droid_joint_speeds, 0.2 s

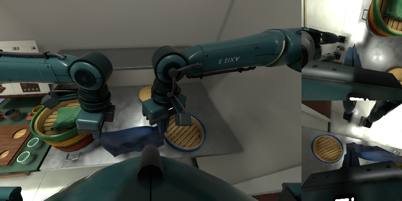R joints 105 23 -95 121 -71 84 -115, 293 -38 291, -12 -1 -99, -51 86 5, 2. L joints 99 40 -91 133 107 -103 6, 276 164 291, -14 24 -96, 99 7 -12, 2. Torso joints 479. Base. Head 0 46. Camera 110 0 608, 70 0 -72, 0 -100 0

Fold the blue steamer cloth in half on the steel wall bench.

[-0.11, -0.05, -0.02, 0.15, 0.00, -0.08, 0.11, 0.99, -0.10, -0.05, -0.09, 0.13, 0.01, 0.01, 0.14, 1.00, 0.000, 0.000, 0.000, 0.00, 0.00, 0.00]
